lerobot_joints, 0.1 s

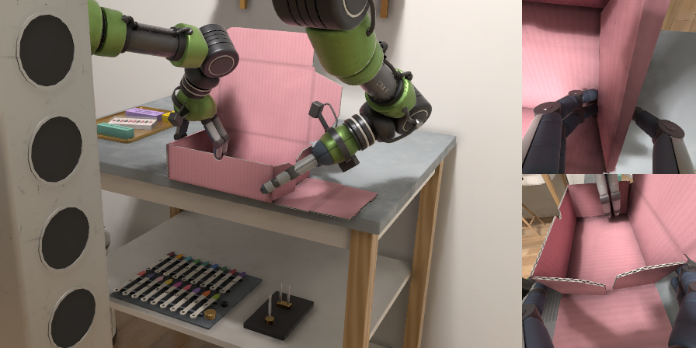R joints 8 16 44 36 -109 -29, 447 -101 794, 8 79 -61, 100 -7 5, 126, tips 0 -90 136, 12 90 137, -12 90 136. L joints -25 4 74 -36 -86 -58, 480 111 779, 18 -8 -98, 3 100 -7, 28, tips 0 23 143, 12 -24 145, -12 -21 145. Torso joints 742. Base. Camera -512 -556 1170, 83 45 -34, 48 -88 2
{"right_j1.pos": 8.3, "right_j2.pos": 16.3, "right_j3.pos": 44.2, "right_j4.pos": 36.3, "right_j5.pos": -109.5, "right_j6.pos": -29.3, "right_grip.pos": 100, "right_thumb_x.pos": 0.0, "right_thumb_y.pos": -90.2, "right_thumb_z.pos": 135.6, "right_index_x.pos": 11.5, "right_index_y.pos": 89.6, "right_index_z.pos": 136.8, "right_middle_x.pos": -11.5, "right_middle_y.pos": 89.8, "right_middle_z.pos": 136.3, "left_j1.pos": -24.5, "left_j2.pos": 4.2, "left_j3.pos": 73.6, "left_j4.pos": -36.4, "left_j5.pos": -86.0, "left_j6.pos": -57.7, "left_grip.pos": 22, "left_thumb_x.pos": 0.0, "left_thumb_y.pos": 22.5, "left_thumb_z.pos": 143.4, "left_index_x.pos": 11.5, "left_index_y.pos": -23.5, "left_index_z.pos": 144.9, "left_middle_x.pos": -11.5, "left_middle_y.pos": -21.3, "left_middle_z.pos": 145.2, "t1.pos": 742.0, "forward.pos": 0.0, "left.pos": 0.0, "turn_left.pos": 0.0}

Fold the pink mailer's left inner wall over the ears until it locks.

{"right_j1.pos": 8.2, "right_j2.pos": 16.4, "right_j3.pos": 44.2, "right_j4.pos": 36.3, "right_j5.pos": -109.5, "right_j6.pos": -29.4, "right_grip.pos": 100, "right_thumb_x.pos": 0.0, "right_thumb_y.pos": -89.3, "right_thumb_z.pos": 136.3, "right_index_x.pos": 11.5, "right_index_y.pos": 86.6, "right_index_z.pos": 137.8, "right_middle_x.pos": -11.5, "right_middle_y.pos": 90.5, "right_middle_z.pos": 136.3, "left_j1.pos": -24.7, "left_j2.pos": 4.7, "left_j3.pos": 72.6, "left_j4.pos": -37.5, "left_j5.pos": -86.6, "left_j6.pos": -57.1, "left_grip.pos": 8, "left_thumb_x.pos": 0.0, "left_thumb_y.pos": 14.9, "left_thumb_z.pos": 141.8, "left_index_x.pos": 11.5, "left_index_y.pos": -17.6, "left_index_z.pos": 143.9, "left_middle_x.pos": -11.5, "left_middle_y.pos": -14.3, "left_middle_z.pos": 143.2, "t1.pos": 742.0, "forward.pos": 0.0, "left.pos": -0.1, "turn_left.pos": 0.0}
